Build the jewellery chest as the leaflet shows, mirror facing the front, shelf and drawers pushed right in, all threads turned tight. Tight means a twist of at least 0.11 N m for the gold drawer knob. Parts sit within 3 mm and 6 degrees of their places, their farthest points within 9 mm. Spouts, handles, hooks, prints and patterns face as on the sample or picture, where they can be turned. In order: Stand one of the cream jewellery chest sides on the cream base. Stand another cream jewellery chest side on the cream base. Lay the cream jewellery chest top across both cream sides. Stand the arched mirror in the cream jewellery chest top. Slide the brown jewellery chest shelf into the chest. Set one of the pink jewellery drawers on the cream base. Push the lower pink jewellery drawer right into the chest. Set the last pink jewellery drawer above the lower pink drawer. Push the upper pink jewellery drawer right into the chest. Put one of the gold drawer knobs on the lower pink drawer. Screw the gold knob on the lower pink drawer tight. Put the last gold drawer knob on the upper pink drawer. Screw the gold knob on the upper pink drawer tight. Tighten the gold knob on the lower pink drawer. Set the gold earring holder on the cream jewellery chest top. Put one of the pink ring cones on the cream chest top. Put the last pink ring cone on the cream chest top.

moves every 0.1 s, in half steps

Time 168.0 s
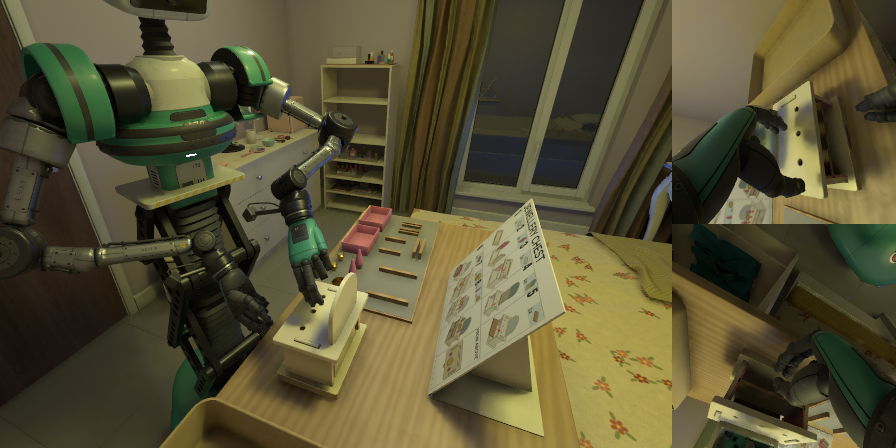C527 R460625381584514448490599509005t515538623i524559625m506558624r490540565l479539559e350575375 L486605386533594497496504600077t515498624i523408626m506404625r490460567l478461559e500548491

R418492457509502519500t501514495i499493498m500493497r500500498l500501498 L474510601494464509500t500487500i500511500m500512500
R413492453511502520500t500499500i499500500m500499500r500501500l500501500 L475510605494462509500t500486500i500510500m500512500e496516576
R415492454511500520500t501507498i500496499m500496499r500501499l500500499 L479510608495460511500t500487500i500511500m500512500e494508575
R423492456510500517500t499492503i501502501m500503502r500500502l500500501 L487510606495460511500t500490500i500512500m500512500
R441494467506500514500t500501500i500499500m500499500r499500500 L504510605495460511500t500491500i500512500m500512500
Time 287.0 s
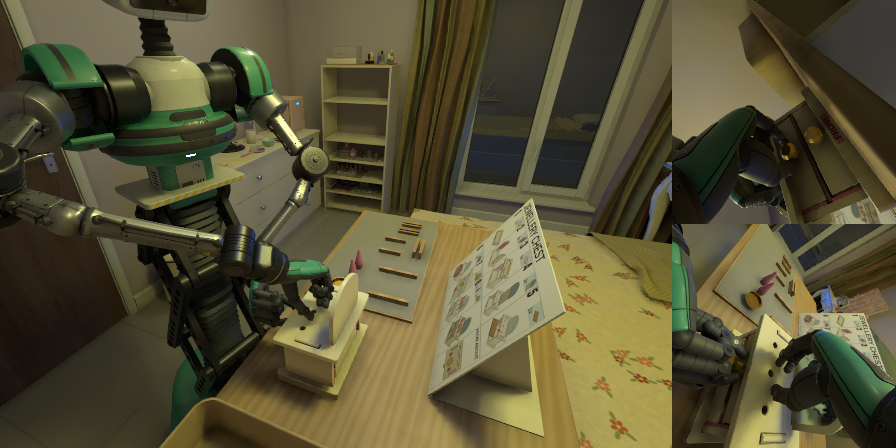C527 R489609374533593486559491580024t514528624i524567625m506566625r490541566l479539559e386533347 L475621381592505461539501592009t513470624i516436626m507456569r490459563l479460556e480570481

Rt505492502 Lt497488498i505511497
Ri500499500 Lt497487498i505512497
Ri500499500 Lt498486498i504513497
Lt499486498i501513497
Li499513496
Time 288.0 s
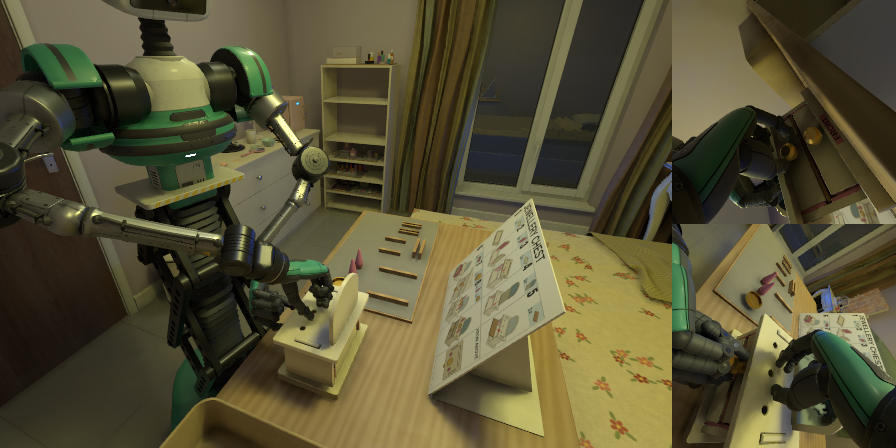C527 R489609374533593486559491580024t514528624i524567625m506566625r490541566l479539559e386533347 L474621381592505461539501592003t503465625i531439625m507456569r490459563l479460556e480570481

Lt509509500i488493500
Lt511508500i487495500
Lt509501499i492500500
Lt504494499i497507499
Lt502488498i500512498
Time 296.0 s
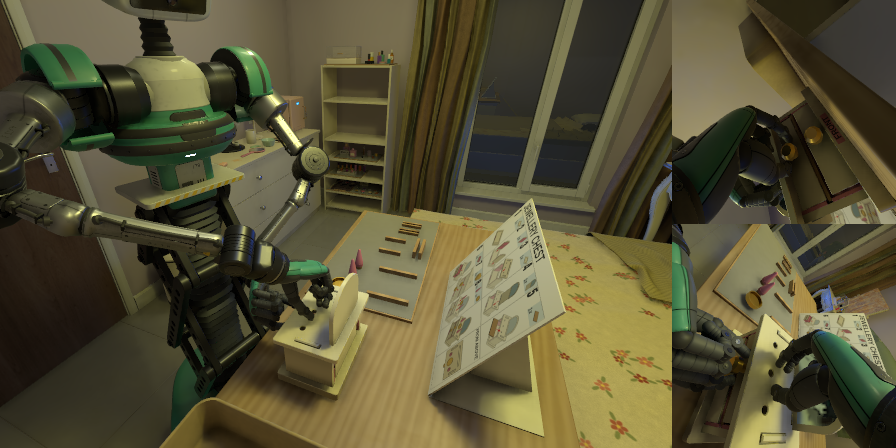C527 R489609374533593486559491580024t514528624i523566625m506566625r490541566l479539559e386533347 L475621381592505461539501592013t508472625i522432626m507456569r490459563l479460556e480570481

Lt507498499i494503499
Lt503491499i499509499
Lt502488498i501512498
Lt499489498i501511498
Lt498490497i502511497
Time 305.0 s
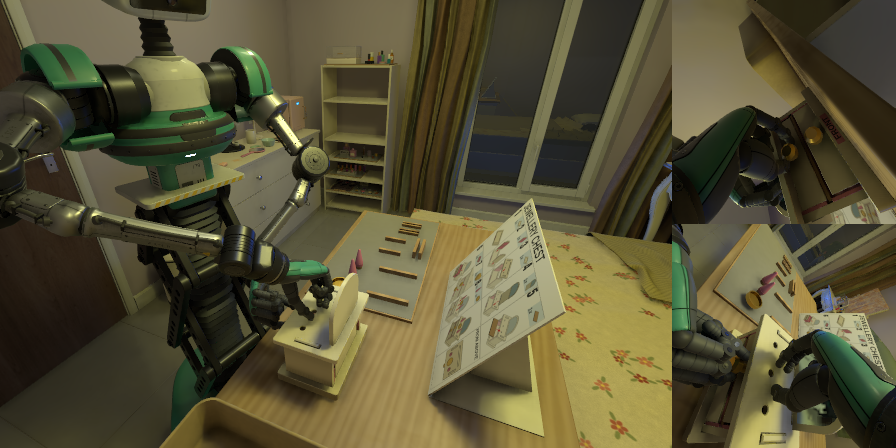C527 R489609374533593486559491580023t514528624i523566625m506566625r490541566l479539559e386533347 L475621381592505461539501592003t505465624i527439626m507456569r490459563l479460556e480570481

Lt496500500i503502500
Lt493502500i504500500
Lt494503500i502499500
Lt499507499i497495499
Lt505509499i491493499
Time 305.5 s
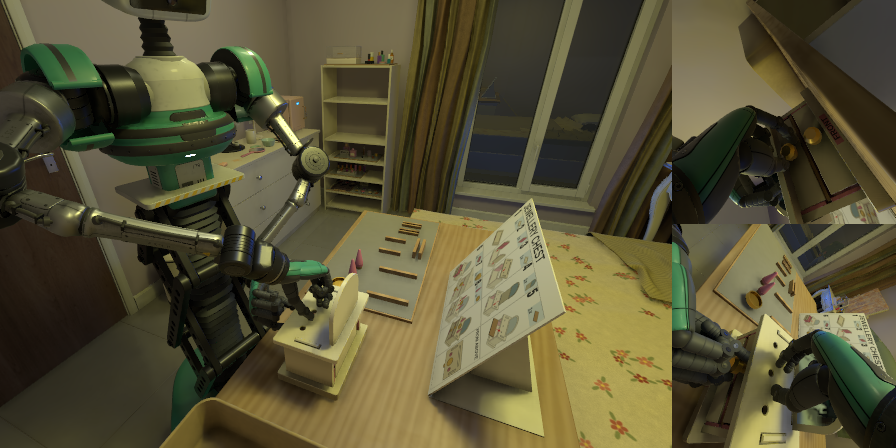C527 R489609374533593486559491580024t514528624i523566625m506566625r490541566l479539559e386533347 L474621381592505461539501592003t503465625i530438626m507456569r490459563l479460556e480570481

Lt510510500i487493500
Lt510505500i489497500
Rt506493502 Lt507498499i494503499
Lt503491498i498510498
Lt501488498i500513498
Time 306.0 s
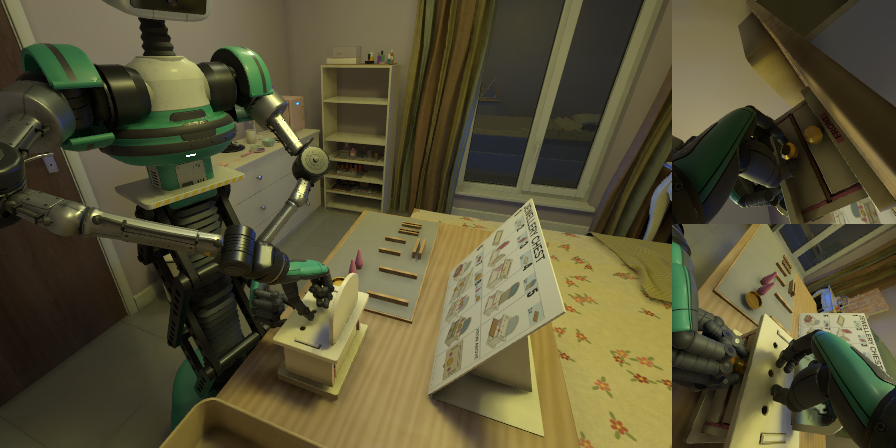C527 R489609374533593486559491580024t514527624i523566625m506566625r490541566l479539559e386533347 L475621381592505461539501592012t515472624i516434625m507456569r490459563l479460556e480570481

Lt499489498i502511498
Lt498490498
Lt498489497i503510497
Lt497489497i503511497
Lt497488498i505512497
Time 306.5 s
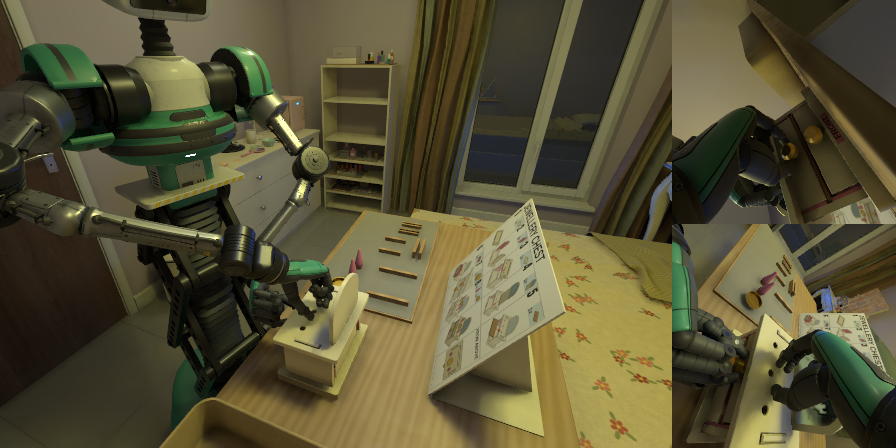C527 R489609374533593486559491580023t514528624i523566625m506566625r490541566l479539559e386533347 L475621381592505461539501592009t512470624i517436625m507456569r490459563l479460556e480570481

Lt497487498
Lt498486498i504513497
Lt499486498i501513497
Li500513497
Lt496499500i502503500
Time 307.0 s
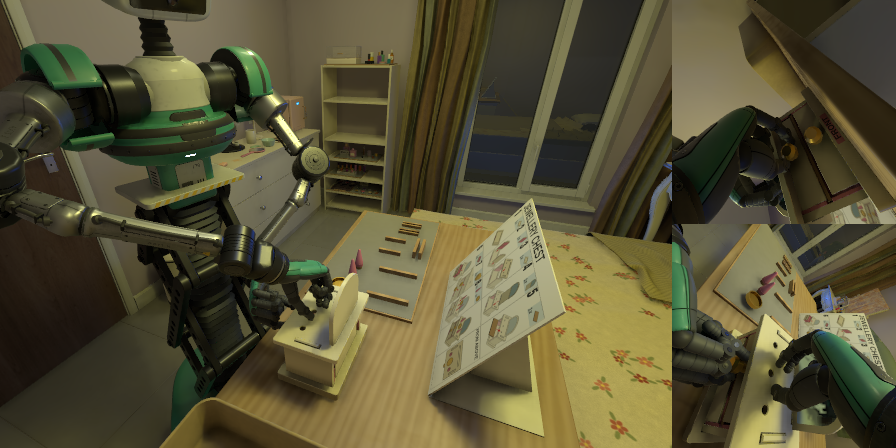C527 R489609374533593486559491580023t514528624i523566625m506566625r490541566l479539559e386533347 L475621381592505461539501592002t504465625i527439626m507456569r490459563l479460556e480570481

Lt494501499i504501499
Lt494502499i504500499
Lt497505499i500497499
Lt502508500i493494500
Lt508510500i487493500
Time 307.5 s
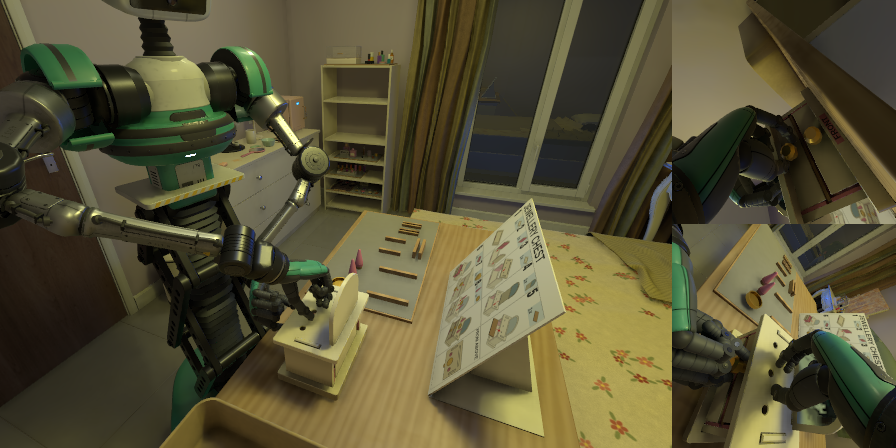C527 R489609374533593486559491580023t514528624i523566625m506566625r490541566l479539559e386533347 L475621381592505461539501592004t504466624i530437625m507456569r490459563l479460556e480570481

Lt511508500i487495500
Rt506492501 Lt509501499i492500499
Lt504493499i497507499
Lt502488498i500512498
Rt506492502 Lt498488498i501512498
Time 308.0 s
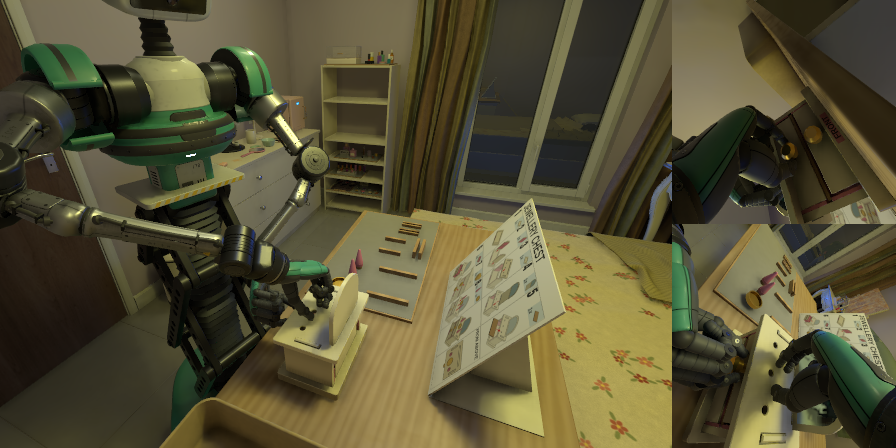C527 R489609374533593486559491580024t514528624i523566625m506566625r490541566l479539559e386533347 L475621381592505461539501592011t515471624i516435625m507456569r490459563l479460556e480570481

hold
Li503510498
Lt497489497i504511497
Lt497488498i505511497
Lt496487498i504512497
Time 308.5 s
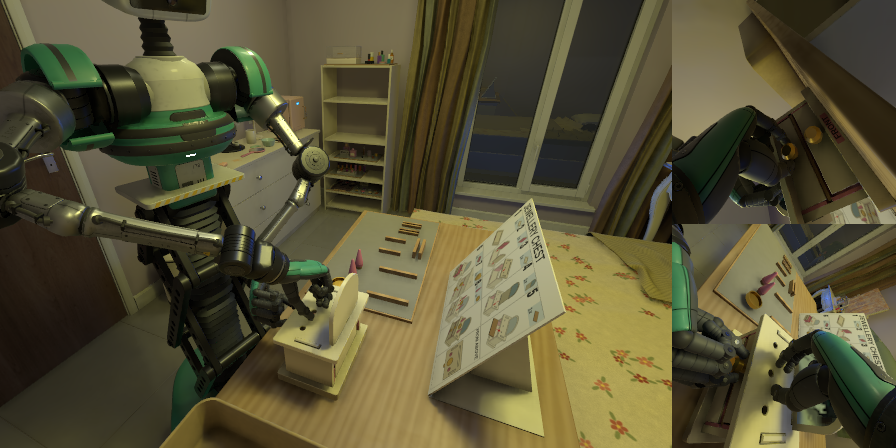C527 R489609374533593486559491580023t514528624i523566625m506566625r490541566l479539559e386533347 L475621381592505461539501592008t511469624i519436626m507456569r490459563l479460556e480570481

Lt497487498i503513497
Lt499487498i502513497
Lt500487498i501513496
Lt496498500i503504499
Lt495500500i504502500
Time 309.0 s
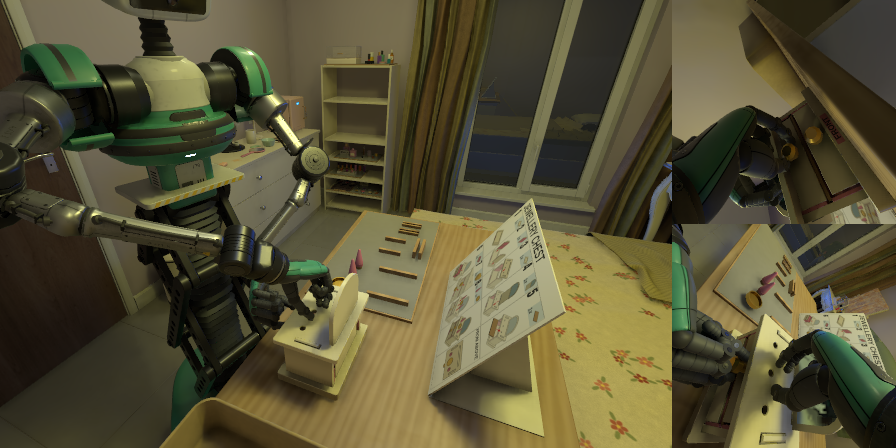C527 R489609374533593486559491580023t514528624i523566625m506566625r490541566l479539559e386533347 L475621381592505461539501592003t504465625i527439626m507456569r490459563l479460556e480570481

Lt493502499i504500499
Lt495503499i501498499
Lt500507499i496495499
Lt506509499i490493500
Lt511509500i487494500
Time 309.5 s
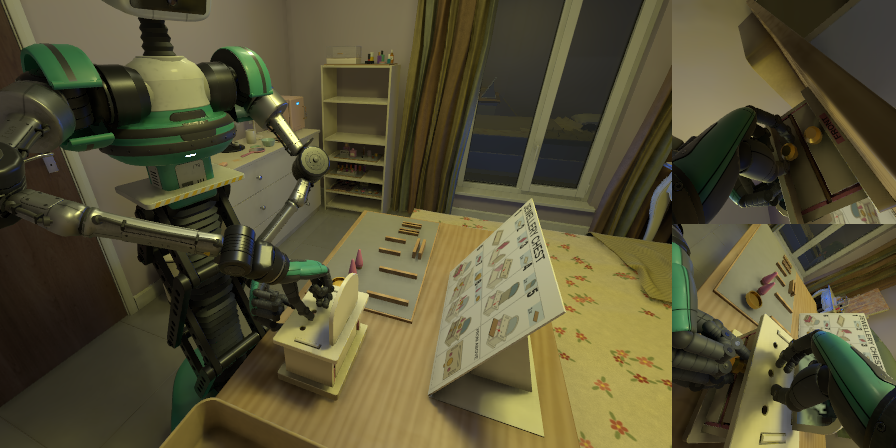C527 R489609374533593486559491580023t514528624i523566625m506566625r490541566l479539559e386533347 L475621381592505461539501592009t506469624i526434625m507456569r490459563l479460556e480570481

Lt510504500i490498500
Lt506497499i495504499
Lt502490499i499510499
Lt501488498i500513498
Lt498489498i501511498
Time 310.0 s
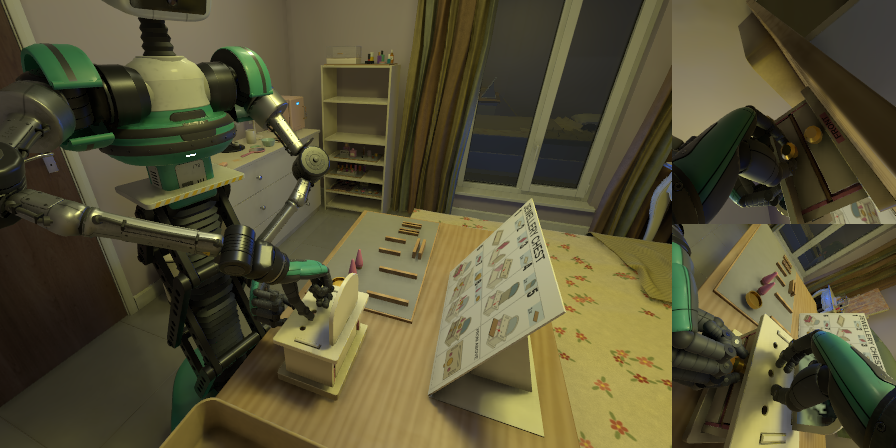C527 R489609374533593486559491580023t514528624i523566625m506566625r490541566l479539559e386533347 L475621381592505461539501592010t515470624i516435625m507456569r490459563l479460556e480570481

Li502510497
Lt498489497i504511497
Lt497489497i505511497
Lt496488498
Lt497487498i504512497
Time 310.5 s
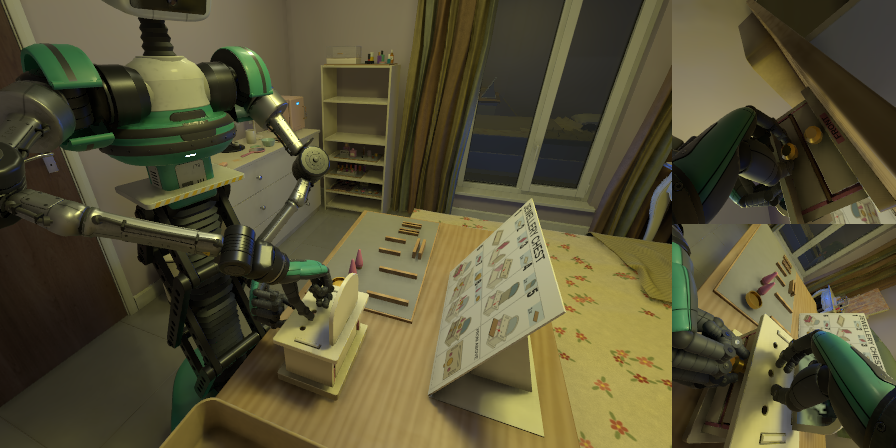C527 R489609374533593486559491580023t514528624i523566625m506566625r490541566l479539559e386533347 L475621381592505461539501592008t510469624i521436625m507456569r490459563l479460556e480570481

Lt498486498i503513497
Lt499487498i502514497
Lt501488498
Lt496499500i502503499
Lt494502500i504500499
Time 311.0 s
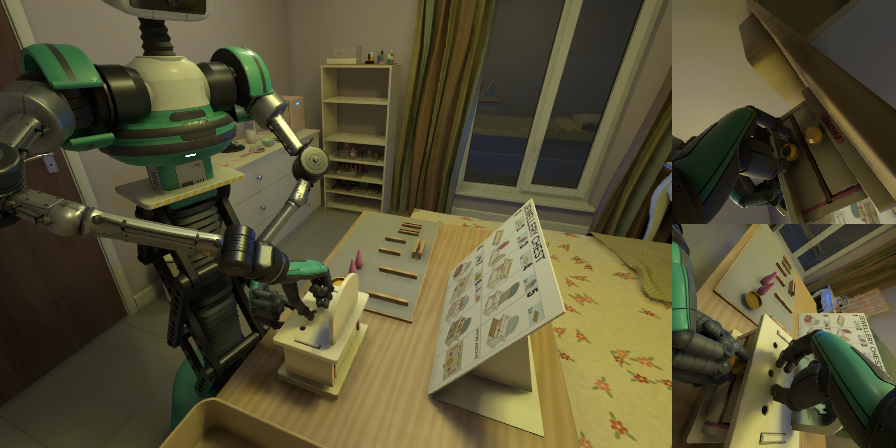C527 R489609374533593486559491580023t514528624i523566625m506566625r490541566l479539559e386533347 L475621381592505461539501592002t504464625i528439626m507456569r490459563l479460556e480570481

Lt494503499i503499499
Lt498506500i499496500
Lt504509499i492493500
Lt509510500i487493500
Lt510507500i487496500
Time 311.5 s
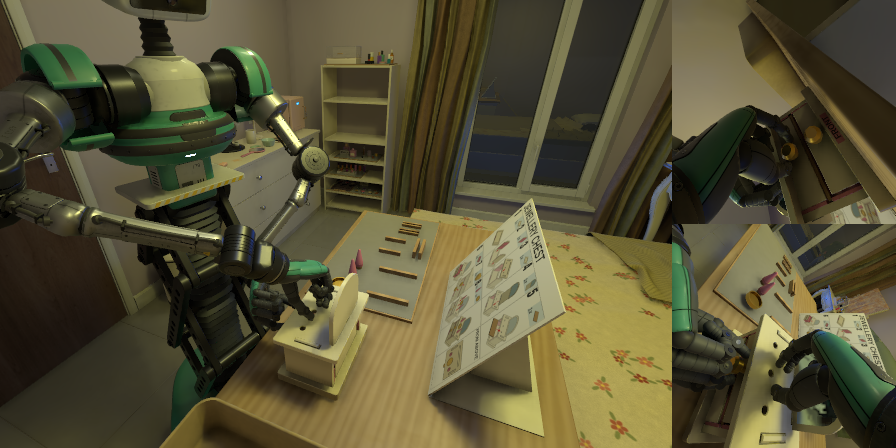C527 R489609374533593486559491580023t514528624i523566625m506566625r490541566l479539559e386533347 L475621381592505461539501592013t508472625i523433625m507456569r490459563l479460556e480570481

Lt507500499i492502499
Lt504492499i498508499
Lt502487498i501512498
Lt499489498i501511498
Li501511498
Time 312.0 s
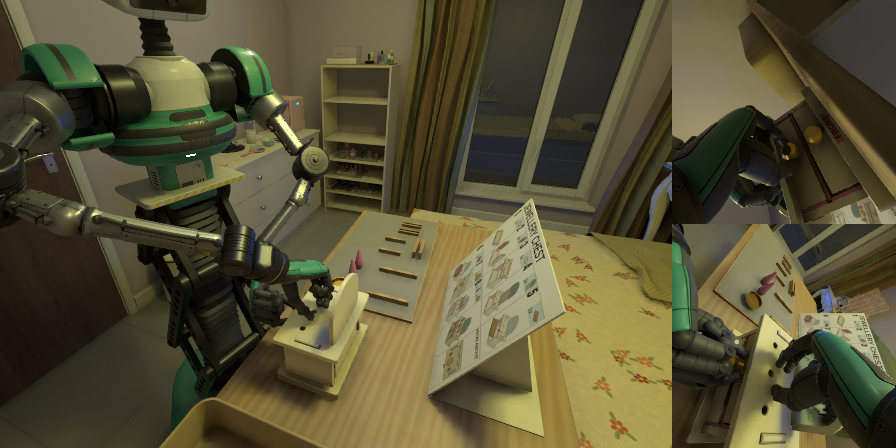C527 R489609374533593486559491580023t514528624i523566625m506566625r490541566l479539559e386533347 L475621381592505461539501592009t514470624i515436625m507456569r490459563l479460556e480570481

Lt498490497i503511497
Lt497489497i504511497
Lt497488498i505511497
Lt496487498i504512497
Lt497486498i503513497
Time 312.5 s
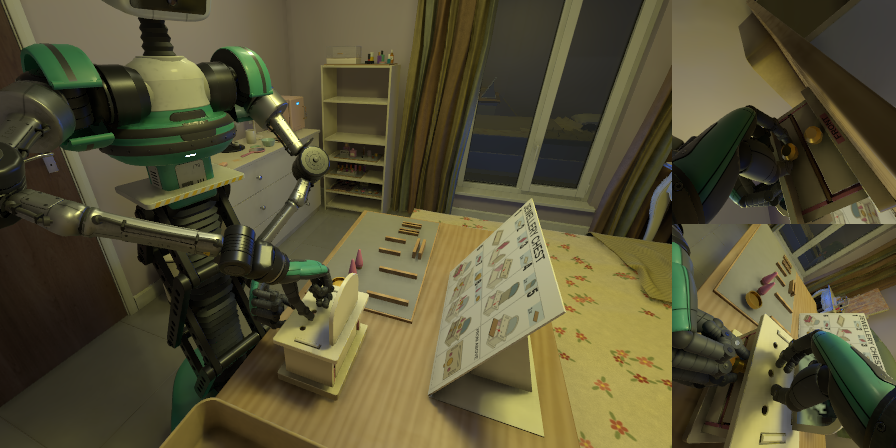C527 R489609374533593486559491580023t514528624i523566625m506566625r490541566l479539559e386533347 L475621381592505461539501592006t507467624i523437626m507456569r490459563l479460556e480570481

Lt499486498i502513497
Li501513496
Lt497498500i503504499
Lt495501499i504501499
Lt493502499i503500499
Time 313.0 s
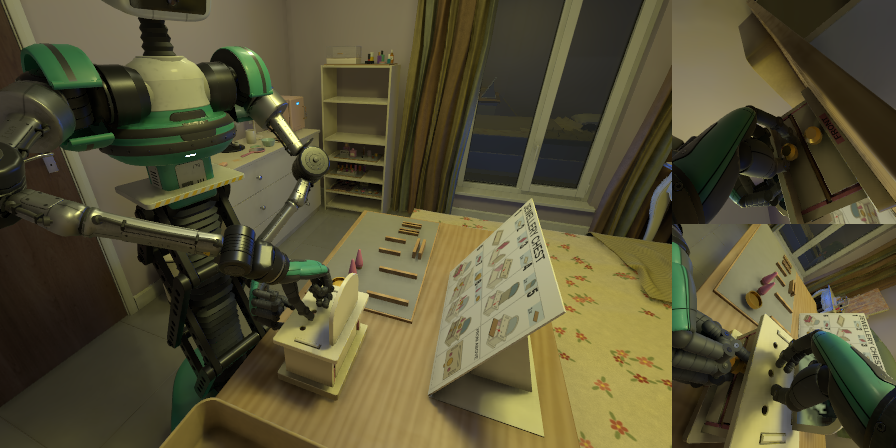C527 R489609374533593486559491580023t514528624i523566625m506566625r490541566l479539559e386533347 L475621381592505461539501592002t504465625i530439625m507456569r490459563l479460556e480570481

Rt506493501 Lt496504500i501498500
L503500497t501508500i494494500
Lt507510500i488493500
Lt511509500i486494500
Lt510502500i491499500
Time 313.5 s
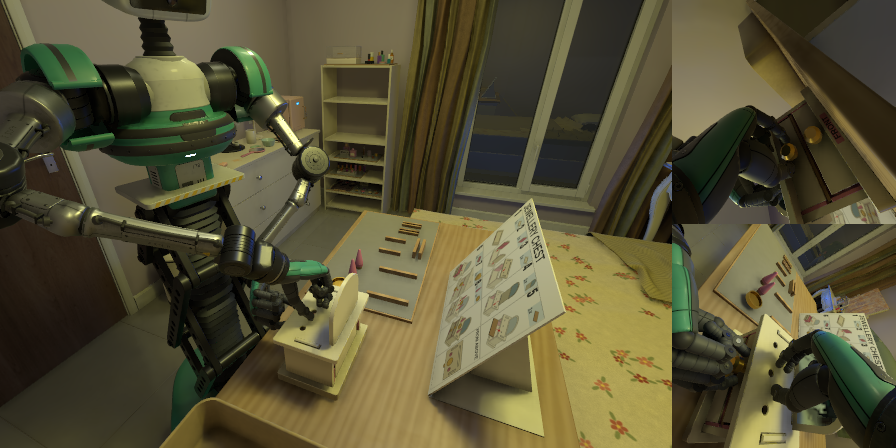C527 R489609374533593486559491580023t514528624i523566625m506566625r490541566l479539559e386533347 L475621381592505461539501592015t510473625i519432625m507456569r490459563l479460556e480570481

Lt505495499i496506499
Lt502489498i500512498
Lt501488497i501512497
Lt499489498i502511498
Lt498489498
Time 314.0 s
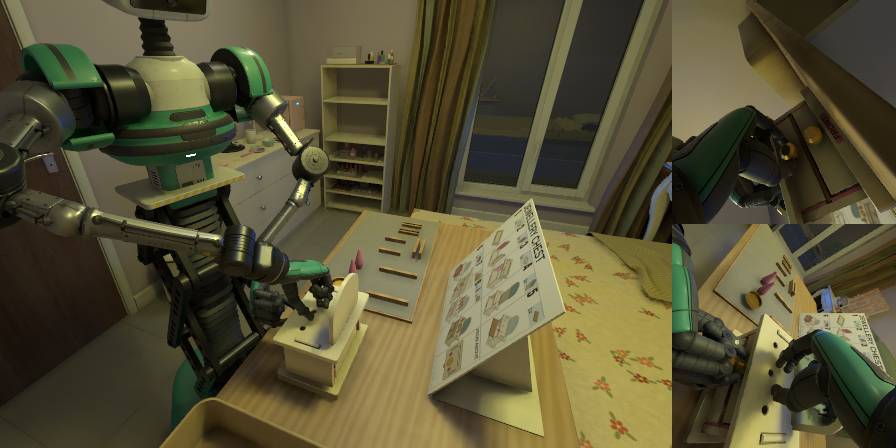C527 R489609374533593486559491580023t514528624i523566625m506566625r490541566l479539559e386533347 L475621381592505461539501592009t514470625i516436625m507456569r490459563l479460556e480570481

Lt497489497i504511497
Lt496488497i504511497
L502500499t497487497i505512496
Rt506493502 Lt498486498i504512497
Lt499486498i503513497
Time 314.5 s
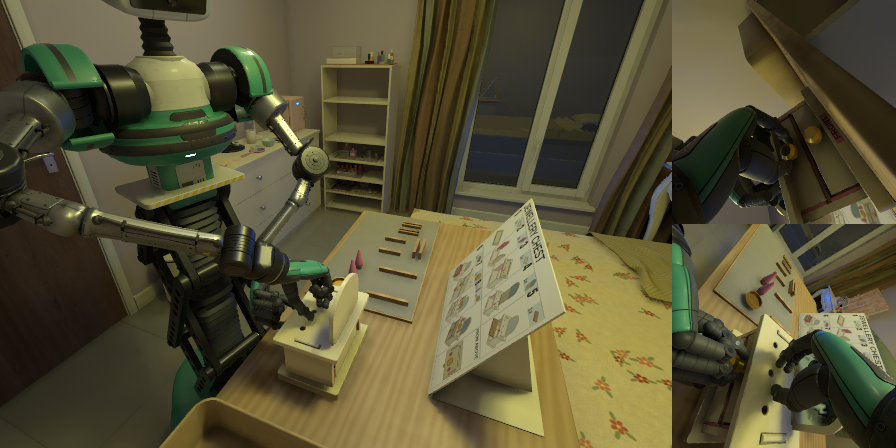C527 R489609374533593486559491580023t514528624i523566625m506566625r490541566l479539559e386533347 L475621381592505461539501592007t507468624i523437626m507456569r490459563l479460556e480570481

Lt500486498i501513497
Lt501487498i499513496
Lt495499499i502502499
Lt493502499i504500499
Lt494503499i502498499
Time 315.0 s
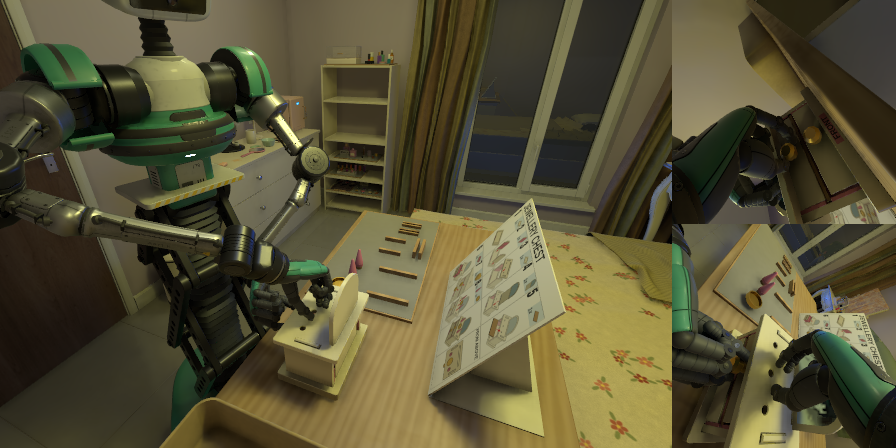C527 R489609374533593486559491580023t514528624i523566625m506566625r490541566l479539559e386533347 L475621381592505461539501592003t503465625i531439625m507456569r490459563l479460556e480570481

Lt499506500i497496500
Lt505509500i491493501
Lt510509500i487494500
Lt510505500i488497500
Lt507498499i494503499
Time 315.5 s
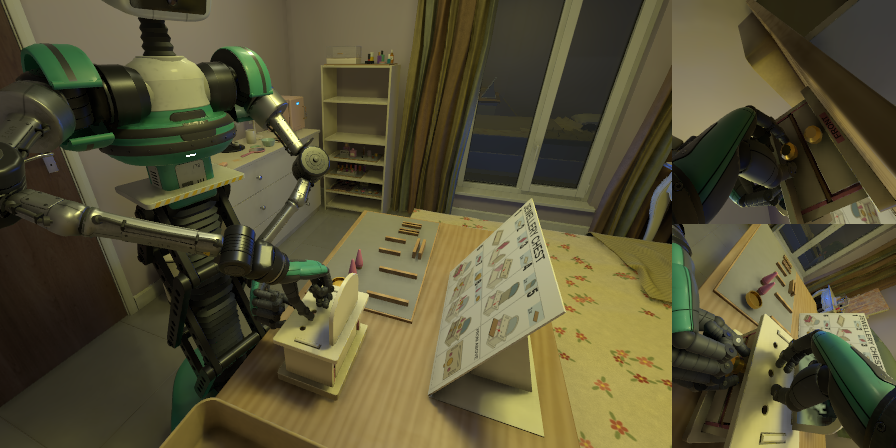C527 R489609374533593486559491580023t514528624i523566625m506566625r490541566l479539559e386533347 L475621381592505461539501592015t512474625i518432625m507456569r490459563l479460556e480570481

Lt503491498i498509498
Lt502487498i501513498
Lt499489498
Lt498490498i502510498
Lt497489497i503511497
Li504511497
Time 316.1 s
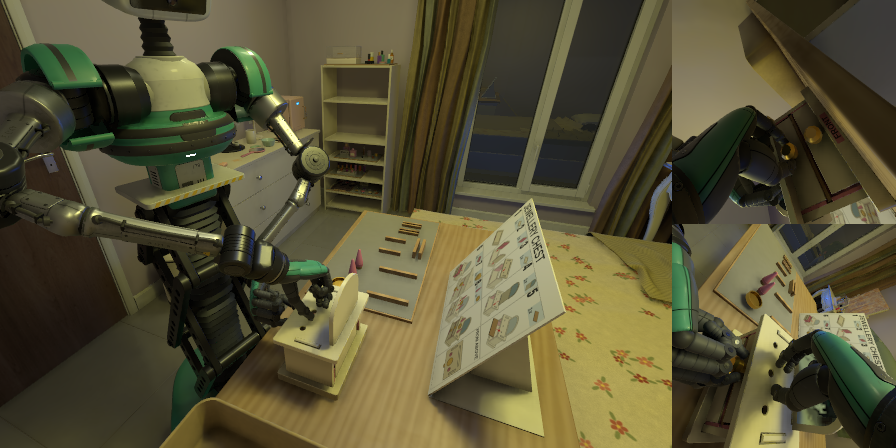C527 R489609374533593486559491580023t514528624i523566625m506566625r490541566l479539559e386533347 L475621381592505461539501592009t514470625i516436626m507456569r490459563l479460556e480570481

Lt496488498i505512497
Lt495487498i505512497
Rt506492501 Lt495486498i504513497
Lt498487498i502513497
Lt500488498i501513496
